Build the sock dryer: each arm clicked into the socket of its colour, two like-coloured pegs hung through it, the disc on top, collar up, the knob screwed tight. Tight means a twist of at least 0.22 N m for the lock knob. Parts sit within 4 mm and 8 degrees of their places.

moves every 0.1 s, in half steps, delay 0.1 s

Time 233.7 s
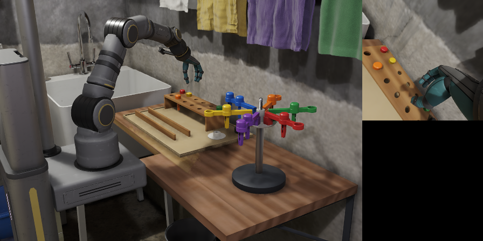C520 R506614672500600500577500564033t512517604i518562605m504562605e452551584

R443542605502480500500
R446546602502480500500
R457552583502484500500
R473562553502488500500
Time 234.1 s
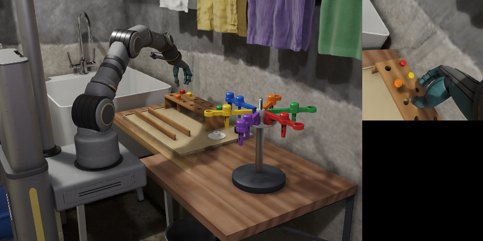C520 R496621691500600500569500573033t512517604i518562605m504562605e453563597

R487554524
R495532507
R500512502500500500500
hold
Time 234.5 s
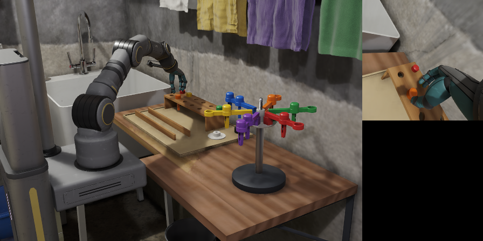C520 R492631698500600500565500576033t512517604i518562605m504562605e453570602

hold
hold
R503510496
R503522496
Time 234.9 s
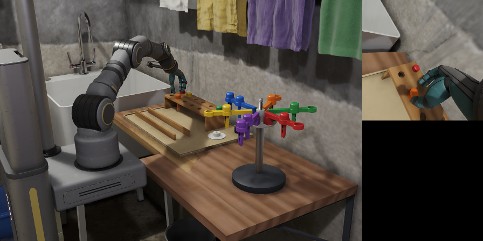C520 R492631698500600500565500576033t512517604i518562605m504562605e453570603

R503530496
R502530498
R502520498
hold
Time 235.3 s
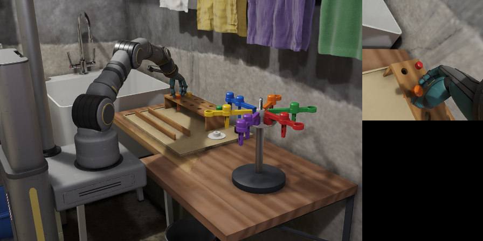C520 R492636698500600500565500576033t512517604i518562605m504562605e453571603

hold
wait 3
R501498496
R503498496
R503498496
